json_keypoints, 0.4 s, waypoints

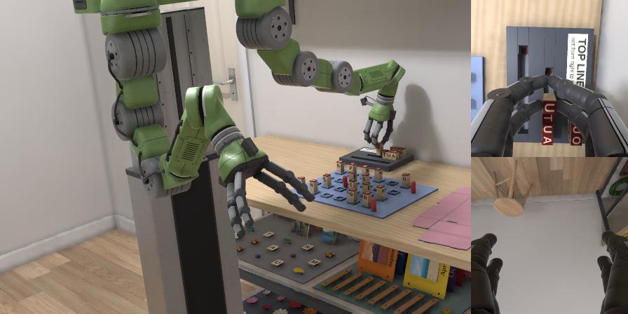R 566 -238 1083, 71 0 -71, 0 100 0, 126, tips 18 -74 147, 18 74 147, -18 74 147, -18 -74 147. L -35 768 877, -29 -2 -96, -7 100 0, 0, tips 18 4 146, 18 -9 146, -18 -15 146, -18 16 147. Base. Camera 1406 -957 1518, -76 58 -28, 63 77 -10
{"right": {"points": [481.5, -237.8, 1167.9, 566.2, -311.2, 1083.2, 566.2, -165.1, 1082.7], "thumb": [18.4, -73.8, 146.7], "index": [18.4, 73.7, 146.7], "middle": [-18.4, 73.7, 146.7], "ring": [-18.4, -73.7, 146.7]}, "left": {"points": [-0.1, 770.9, 991.9, -35.7, 778.1, 877.1, -34.3, 758.1, 877.2], "thumb": [18.4, 4.3, 146.0], "index": [18.4, -8.7, 146.0], "middle": [-18.4, -14.9, 146.5], "ring": [-18.4, 15.8, 146.5]}, "base": [0.0, 0.0, 0.000]}

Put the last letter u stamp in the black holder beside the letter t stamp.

{"right": {"points": [481.4, -238.4, 1168.0, 566.1, -311.4, 1082.9, 566.1, -165.3, 1083.0]}, "left": {"points": [1.3, 766.7, 988.8, -31.7, 776.7, 873.5, -30.3, 756.8, 873.1], "thumb": [18.4, 2.3, 145.0], "index": [18.4, -4.6, 144.4], "middle": [-18.4, -10.0, 144.8], "ring": [-18.4, 11.7, 144.6]}}
